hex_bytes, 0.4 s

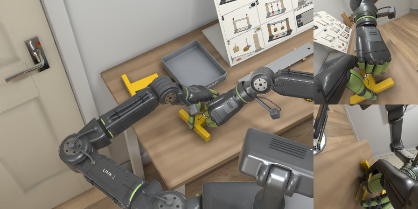R 94 1314 795, -36 88 30, -72 -6 -69, 0, tips 15 37 124, 16 59 125, 6 44 67, -10 40 59, -21 40 53. L 73 1311 812, 17 97 -15, -76 3 -64, 96, tips 15 12 123, 21 -110 122, 4 -106 125, -12 -102 122, -28 -101 104. Base. Camera 2139, -5 84 55, 100 6 0

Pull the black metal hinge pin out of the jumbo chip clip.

8358087E3800800800FFC83F9757138546A26FD80180E7EC7F48097FC7FA8117F78008008008008008000EC800800800800800800800800800800800800800800800800800800
